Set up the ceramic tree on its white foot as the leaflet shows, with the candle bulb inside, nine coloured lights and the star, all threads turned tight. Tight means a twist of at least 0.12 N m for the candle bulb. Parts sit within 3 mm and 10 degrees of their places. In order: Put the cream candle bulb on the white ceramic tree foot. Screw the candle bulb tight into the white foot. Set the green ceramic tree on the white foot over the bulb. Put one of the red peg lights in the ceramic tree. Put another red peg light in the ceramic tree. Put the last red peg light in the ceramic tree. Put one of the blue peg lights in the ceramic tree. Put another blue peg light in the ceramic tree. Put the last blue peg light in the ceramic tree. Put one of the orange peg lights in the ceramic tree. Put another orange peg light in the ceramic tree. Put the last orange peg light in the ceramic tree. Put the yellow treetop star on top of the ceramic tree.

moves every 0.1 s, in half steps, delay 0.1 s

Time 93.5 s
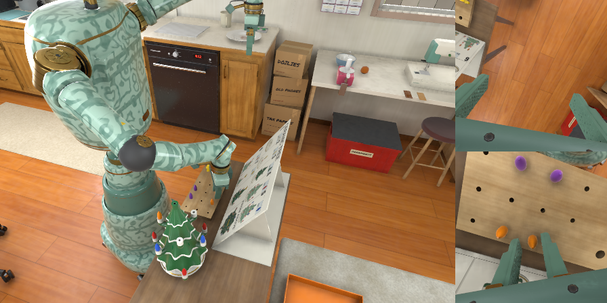C541 R493700426490600498477499597027e447614385 L524601527500600499514501599110e473555578

hold
hold
hold
R498496499
R498484499500500500497
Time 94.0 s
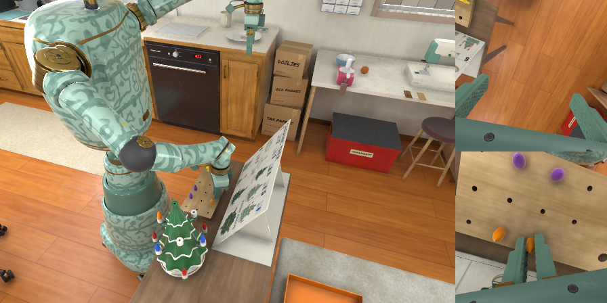C541 R493701426491600498477500597011e447615385 L524601527500600499514501599110e473555578

R498468499
R500456500
R499450497
R493440480500492500500
R488432456499484502500
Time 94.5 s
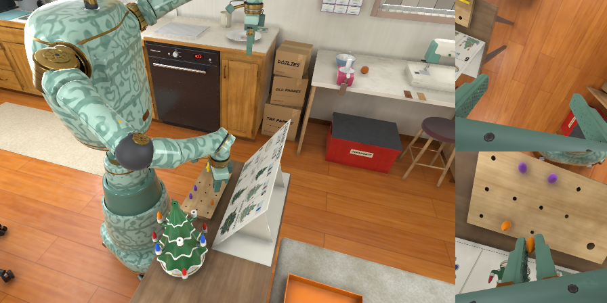C541 R492691425492600498476500597011e447610382 L524601527500600499514501599110e473555578

R478428431501474503500
R473428411499468502500
R473428403500466500500
R473426401500466500500
R476424404499468502500
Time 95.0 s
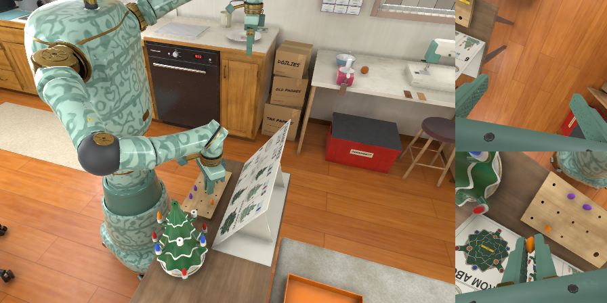C541 R486671403493600496451500587011e436599366 L524601527500600499514501599110e473555578

R480422410499468502500
R482432417497470501500
R480450427498476499500
R477482441500484500500
R474508457
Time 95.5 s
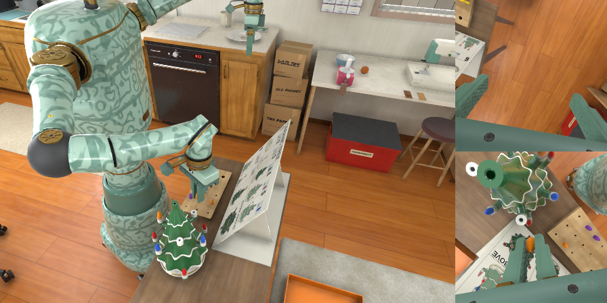C541 R481654381494600494430500571011e420589356 L524601527500600499514501599110e473555579

R484512476499498502500
R494504493
hold
hold
R500508500
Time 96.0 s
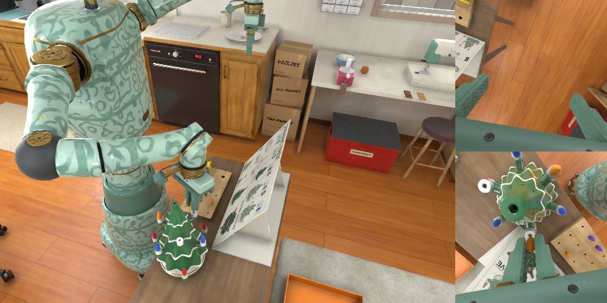C541 R478656377493600494428499570011e415590354 L524601527500600499514501599110e473555579

R503516499
R503518499
R500516500
R498514499
R498512499
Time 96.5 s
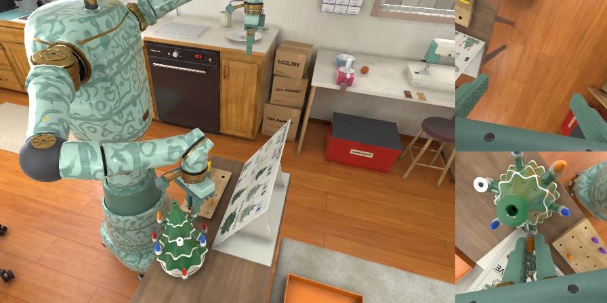C541 R478660376493600494429499570011e416591354 L524601527500600499514501599110e473555578

R500508500
R500504500500500500512
hold
R497500501
hold
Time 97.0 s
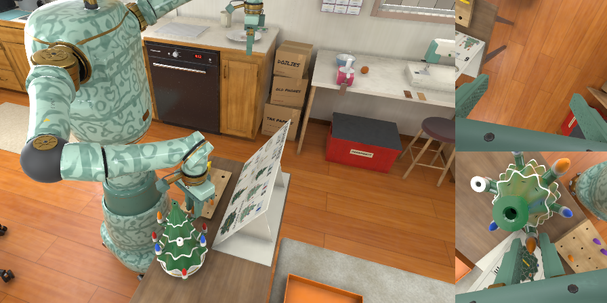C541 R479662376493600494428499570023e416592354 L524601527500600499514501599110e473555578

hold
hold
R501476507501498498500
R505458515502498496504
R509480532507496494500
R513520548510492491500e511504505
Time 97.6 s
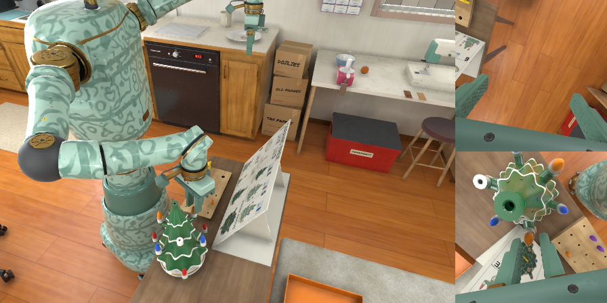C541 R479657378495600495428500569023e416590354 L524601527500600499514501599110e473555578

R516556567513488488500
R519576581517486485500
R522580595519484484500
R525574603522484483500
R525574597522486483500
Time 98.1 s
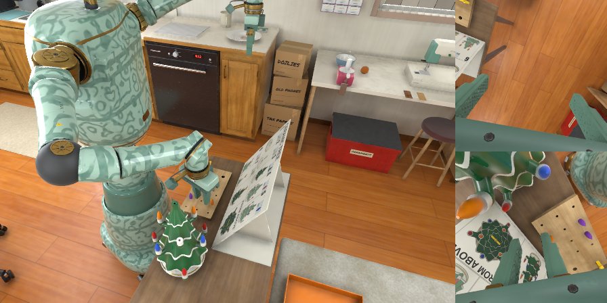C541 R484672397505600508420499561027e421598357 L524601527500600499514500599110e473555578

R523574583519488484500
R516568556513492488500
R508556529507496494500
R503532510
hold
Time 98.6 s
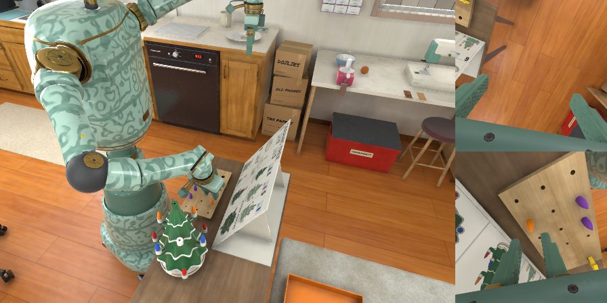C541 R489691416513596523415499553027e427611365 L524601527500600499514500599110e473555578

hold
hold
R501518503
R504538506
R502538505
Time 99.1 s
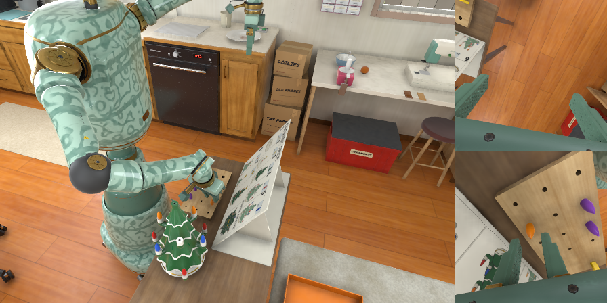C541 R489695417514596524415499553027e427612365 L524601527500600499514501599110e473555578

R499530502
R498518499
R499508502501500498482
hold
R500500500
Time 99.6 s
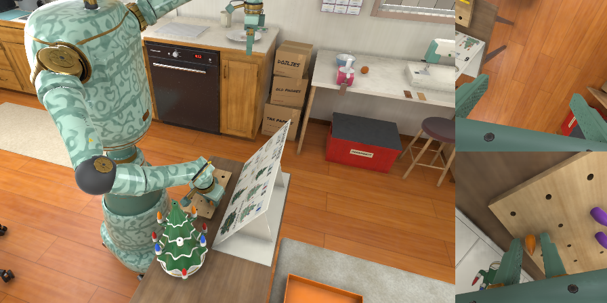C541 R489701417514596524415500553011e428616368 L524601527500600499514501599110e473555578

hold
R498496499
R498484499500500500497
R500468500
R500458500
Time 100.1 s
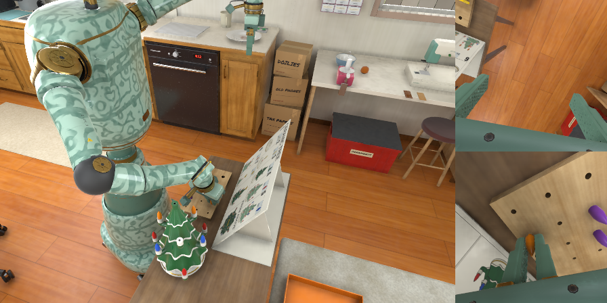C541 R489699417514596524415500553011e427616367 L524601527500600499514501599110e473555578

R498450499
R491436496500494500500
R483420489502486501500
R473404481502476501500
R467394474503468499500
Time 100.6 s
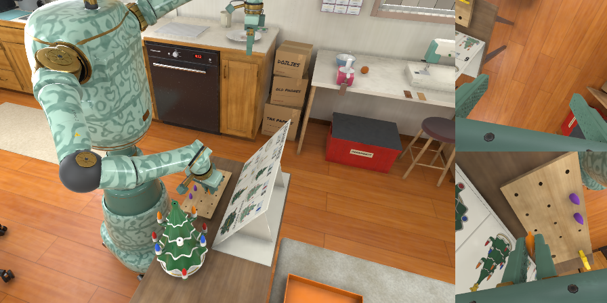C541 R487681415513596525411500546011e425608362 L524601527500600499514501599110e473555578

R467394465505466498500
R471396456507464499500
R482404439512464498500
R494414424516464498500
R506430412520468499500
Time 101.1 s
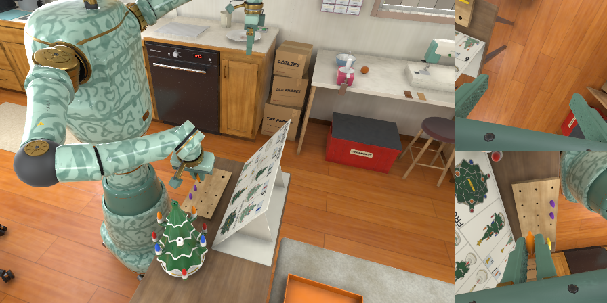C541 R480653402506593536401500516011e413594353 L524601527500600499514501599110e473555578

R512442401519470501500
R507460393513474501500e506482500
R496480388503480499500
R480502384492486499500
R468524388481490499500
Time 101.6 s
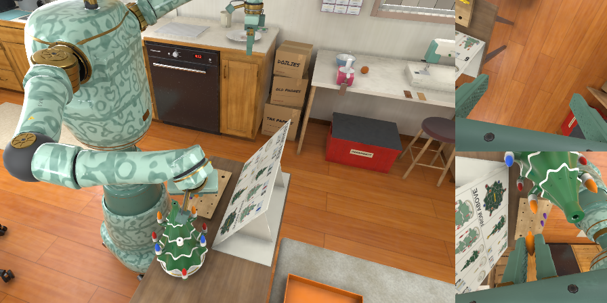C541 R481642374496589545400500492011e411589352 L524601527500600499514501599110e473555579

R462542402475496498500
R460550423475498498500
R468550463484498498500
R479542498490500498500
R489524506
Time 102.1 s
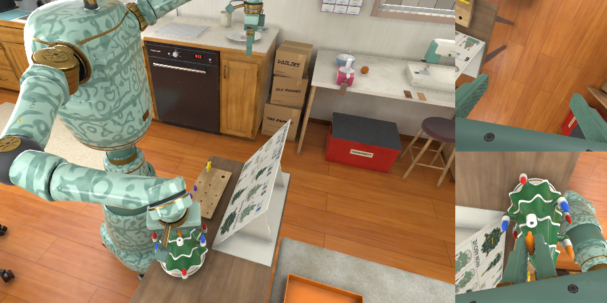C541 R472654355496595530401500488011e404590351 L524601527500600499514501599110e473555579

hold
hold
hold
R500506500
R500514500
R500518500
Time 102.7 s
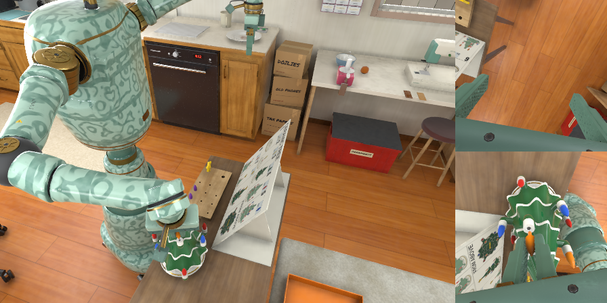C541 R471657356496596528401500488011e403590351 L524601527500600499514501599110e473555578

R500516500
R498514499
R498514499
R498510499
R500504500498500499511
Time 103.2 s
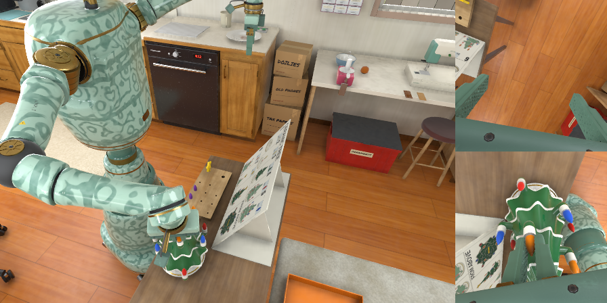C541 R471661356496596528401500488011e403592351 L524601527500600499514501599110e473555579

hold
hold
hold
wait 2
R498466499502500501500
R498430499502502501505
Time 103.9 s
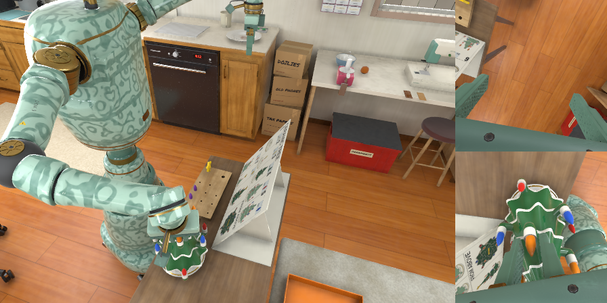C541 R471661356497596528401500488022e403592351 L524601527500600499514501599110e473555578

R500404511502504501500
R498396525504506502500
R499408545506508502500
R501436561506510502500
R502478581506512500500
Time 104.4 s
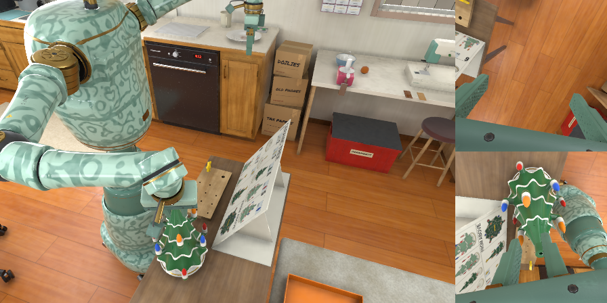C541 R471638361498595530400500493027e400586350 L524601527500600499514501599110e473555578

R503518598506512500500
R505546604506512500500
R508562603506512500500e520512504
R509568601506512500500
R511566600504512500500
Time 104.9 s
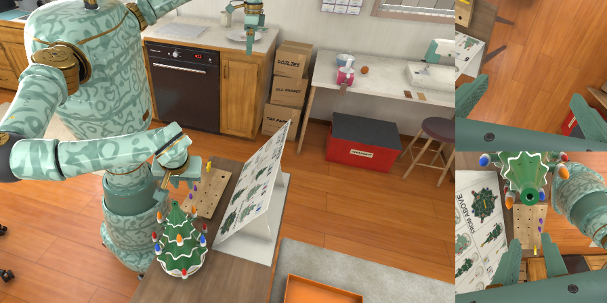C541 R473644386501594534400499505027e402588350 L524601527500600499514500599110e473555578

R511566601503512499500
R512560604503512499500
R512556609503512499500
R514554609503510499500
R516550610503510499500
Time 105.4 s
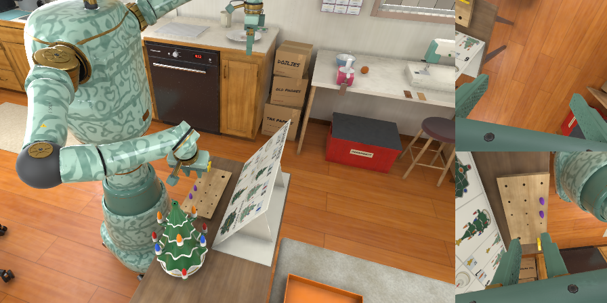C541 R476661414505593536401499516027e415597355 L524601527500600500514500599110e473555578

R515546612503512499500
R517546613501512498500
R518548611500510500500
R514552603500510500500
R513554590501510498500
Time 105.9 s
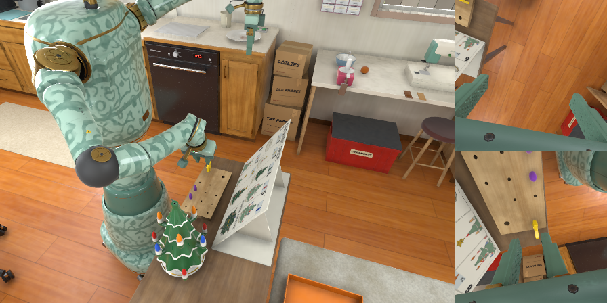C541 R481675444508593536403499526027e433609368 L524601527500600500514500599110e473555578

R510552565501506498500
R506544539
R501526518
R500510506
R499502502500502500500
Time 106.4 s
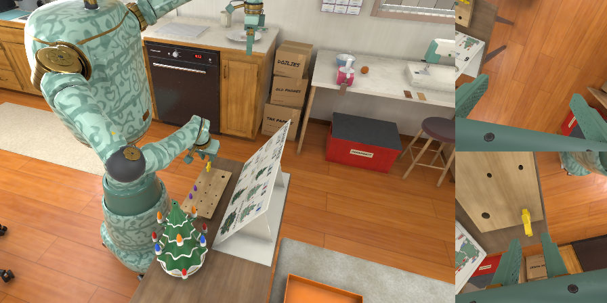C541 R483686459510593535405499530027e440619380 L524601527500600499514500599110e473555578

hold
hold
R502522501
R506544502
R504544502
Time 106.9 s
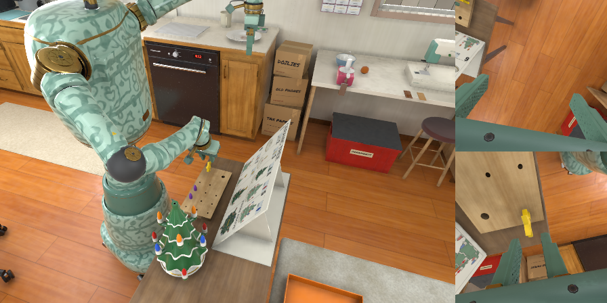C541 R484689460511593535405499531027e440620381 L524601527500600499514501599110e473555578

R499532502
R500518500
R500508500500502500479
R500502500
hold
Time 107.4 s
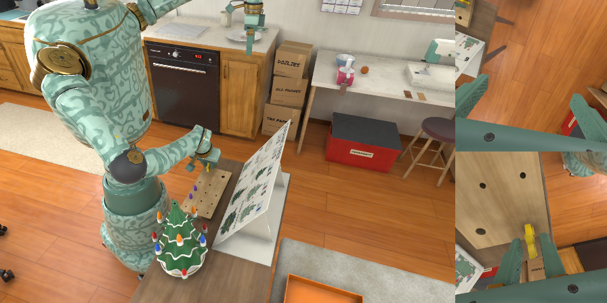C541 R484697460511593535405499531009e439624384 L524601527500600499514501599110e473555578

hold
R498498499
R498484499500500500497
R500468500500500500505
R500458500
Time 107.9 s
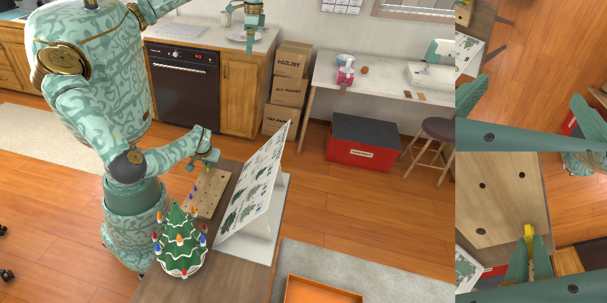C541 R484695460511593535405499532007e439623383 L524601527500600499514501599110e473555578

R497452497
R494444478e499462470
R491438453500498500500
R486438428
R484440407
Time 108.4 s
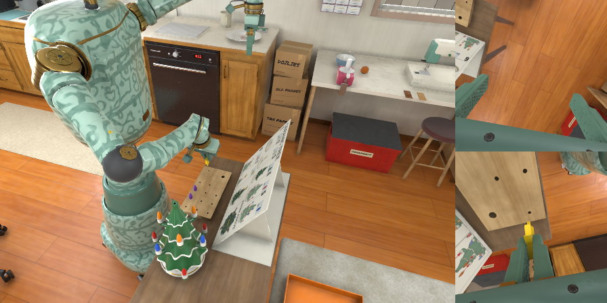C541 R483681455511593535405500531007e439615376 L524601527500600499514501599110e473555578

R481442397
R482442396
R482442396
R481440397498498499500
R482440396
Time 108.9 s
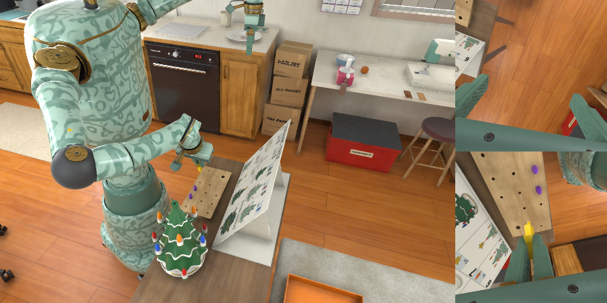C541 R479665428511593535405499531007e422601358 L524601527500600499514501599110e473555579

R481440397
R483436398
R482434400
R482432400
R483430403499498502500
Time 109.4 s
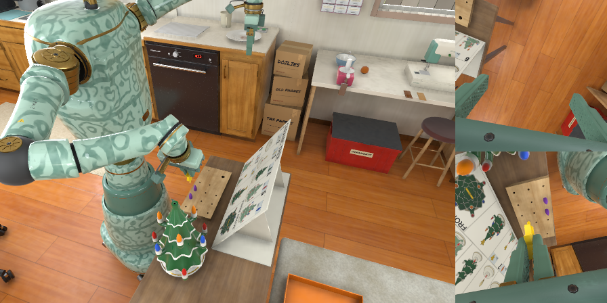C541 R474648400511593535405500530007e402589350 L524601527500600499514501599110e473555579

R483430404
R483432409
R487446421
R490464435
R495492459
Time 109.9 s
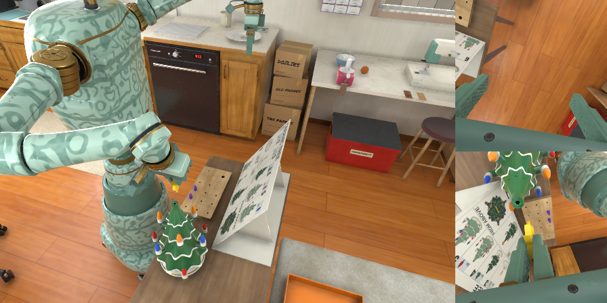C541 R469630375510593535404499530007e392583349 L524601527500600499514501599110e473555579

R499516480
R499516493
hold
hold
R499500502
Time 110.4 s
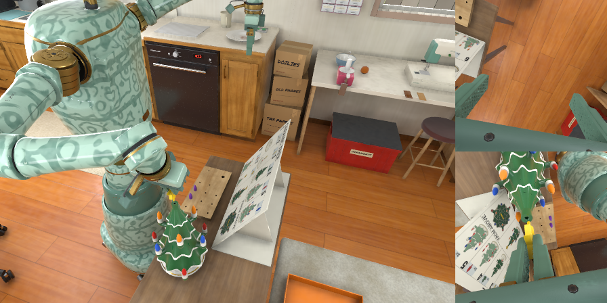C541 R469631369510593535404499529007e391583349 L524601527500600499514501599110e473555579

R500502500
R501506498
R503510499
R502514501501500498500
R500516500
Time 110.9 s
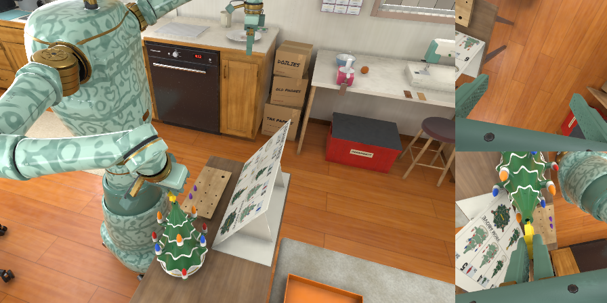C541 R469632369510593535404499529007e391584349 L524601527500600499514501599110e473555578

R498514499
R500512500
R500508500
R500504500500500500512
hold
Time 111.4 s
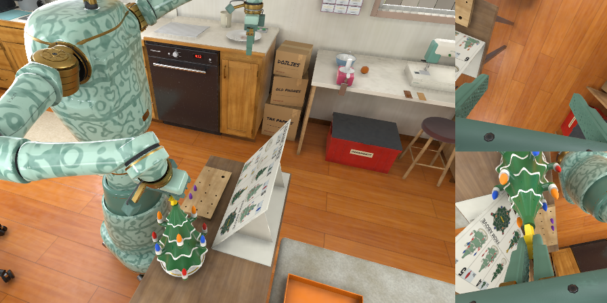C541 R469636369510593536404499529007e391584349 L524601527500600499514501599110e473555578

hold
hold
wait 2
R497476497
R493450491
R483438489
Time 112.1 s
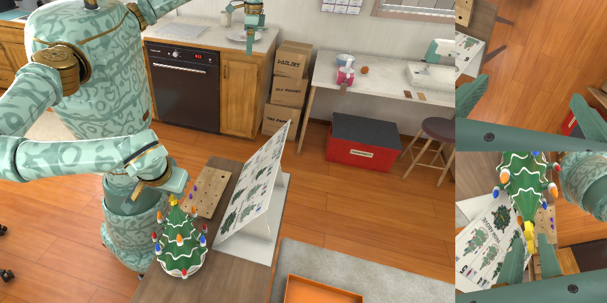C541 R469632368511593535404500529019e391584349 L524601527500600499514501599110e473555578

R472434495500500500540
R452440506499500502540
R435450517499500502540
R433460520502500501520
R445470519
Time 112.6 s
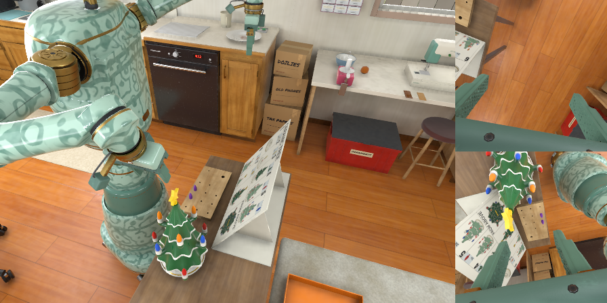C541 R457617369511593535405500530069e382580349 L524601527500600499514501599110e473555578

R468484511
hold
hold
hold
hold
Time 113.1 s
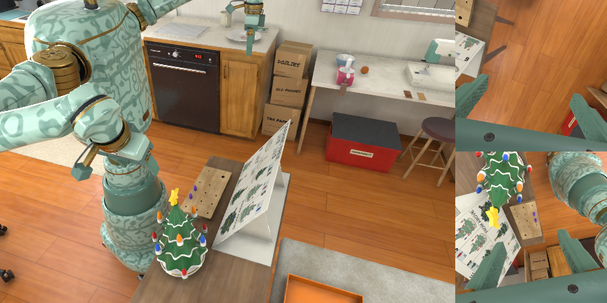C541 R452614371511593536405499530069e375579350 L524601527500600499514501599110e473555578

hold
hold
hold
hold
hold
